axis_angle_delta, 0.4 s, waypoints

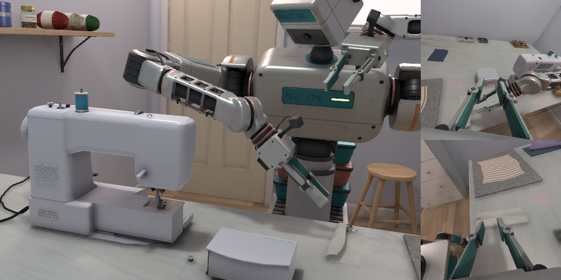R 549 38 102, 2 74 -67, 100 -4 -1, 32. L 506 54 360, 78 -36 -52, -40 -92 5, 34. Camera 1520 37 452, -94 -26 -24, -28 96 4

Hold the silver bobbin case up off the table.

right position: -4.4 6.4 -5.4; rotation: 0.32 0.01 0.95 21.9
left position: 0.0 0.0 0.0; rotation: -0.95 0.29 -0.12 0.1
